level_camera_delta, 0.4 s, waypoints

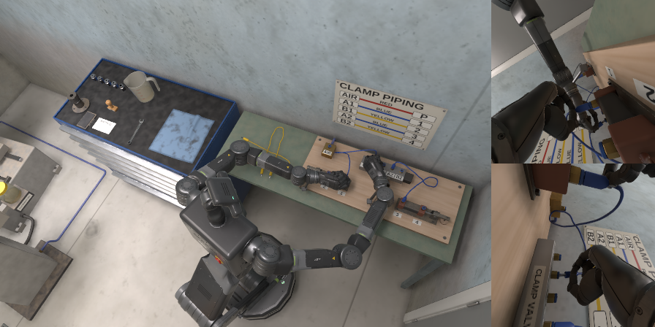R 356 1515 781, 47 37 80, -74 -32 59, 0, tips 17 41 106, 20 50 107, 7 46 61, -10 44 55, -22 43 50. L 215 1495 694, 85 17 49, -51 11 85, 0, tips 16 -42 108, 19 -55 109, 6 -45 63, -10 -43 56, -22 -42 51. Base. Camera 1594, -15 87 46, 99 16 0

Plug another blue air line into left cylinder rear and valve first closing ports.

R501504501500500499501t501500498i501501499m500499502r500499501l501499501 L500516500499500502500t505478482i505521484m500500500r499500500l500500500 B500500500
